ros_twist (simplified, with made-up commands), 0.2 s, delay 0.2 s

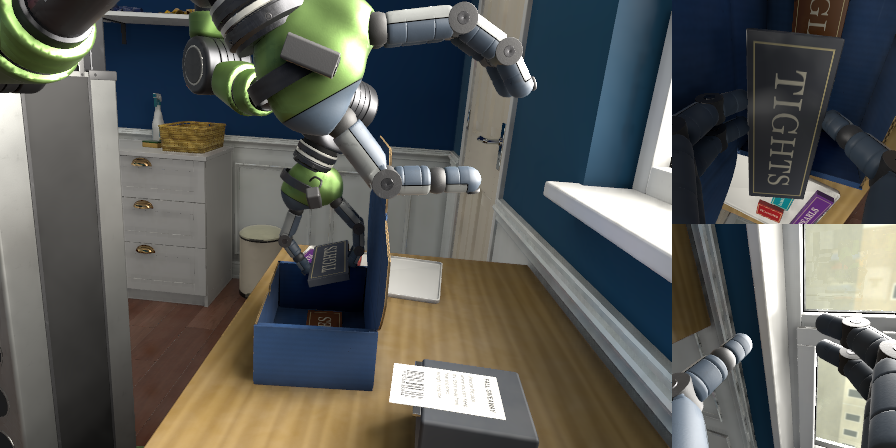R 614 -249 358, 89 34 -31, 29 12 95, 50, tips 0 -34 146, 12 32 147, -12 32 147. L 389 70 126, 25 11 -96, -90 -34 -28, 54, tips 0 38 145, 12 -34 146, -12 -34 146. Base. Camera 646 -591 378, -34 90 -27, 93 37 6

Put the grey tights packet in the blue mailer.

right_twist: {linear: {x: 0.000, y: -0.002, z: 0.000}, angular: {x: 0.00, y: 0.00, z: 0.00}}
right_gripper: {position: 0.050}
right_thumb: {thumb_x: 0.000, thumb_y: 0.000, thumb_z: 0.000}
right_index: {index_x: 0.000, index_y: 0.000, index_z: 0.000}
right_middle: {middle_x: 0.000, middle_y: 0.000, middle_z: 0.000}
left_twist: {linear: {x: -0.006, y: -0.025, z: -0.158}, angular: {x: -0.04, y: 0.12, z: 0.01}}
left_gripper: {position: 0.040}
left_thumb: {thumb_x: 0.000, thumb_y: 0.000, thumb_z: 0.000}
left_index: {index_x: 0.000, index_y: 0.000, index_z: 0.000}
left_middle: {middle_x: 0.000, middle_y: 0.000, middle_z: 0.000}
cmd_vel: {linear: {x: 0.000, y: 0.000}, angular: {z: 0.00}}
